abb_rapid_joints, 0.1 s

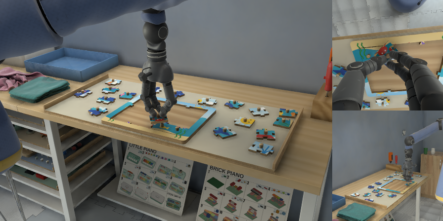R joints 110 40 -117 124 -70 4 80, 619 -189 81, 0 -1 -100, -2 100 -1, 1, tips 0 -13 176, 15 13 179, -15 8 177. Torso joints 604. Camera -133 -890 570, 67 60 -43, 65 -76 -4
MoveAbsJ [109.6,39.9,-117.2,124.4,-70.4,4.2,80.2], vmax, fine, tool0;
g_MoveTo 1.2;
Set_thumb [0.0,-13.2,176.4];
Set_index [15.2,12.7,178.8];
Set_middle [-15.2,8.3,177.2];
Set_torso [604.3];

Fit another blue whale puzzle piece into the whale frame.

MoveAbsJ [108.3,37.9,-115.7,124.2,-70.7,4.1,100.8], vmax, fine, tool0;
g_MoveTo 0.0;
Set_thumb [0.0,-8.8,174.8];
Set_index [15.2,6.8,176.8];
Set_middle [-15.2,8.1,177.1];
